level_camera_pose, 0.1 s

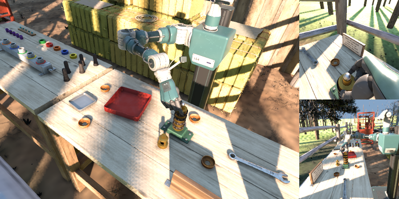R 168 567 616, 54 84 -5, -8 0 -100, 26, tips 15 18 124, 15 75 125, 6 44 73, -10 40 65, -21 39 59. Base. Camera 731, 3 65 76, 100 -5 0
R542642404554584495492500400026t500500500i500500500m500500500r500500500l500500500 B500500500

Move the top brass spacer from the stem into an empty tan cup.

R542639404554584495492500400010t502521495i503475493m500500497r500500497l501500497
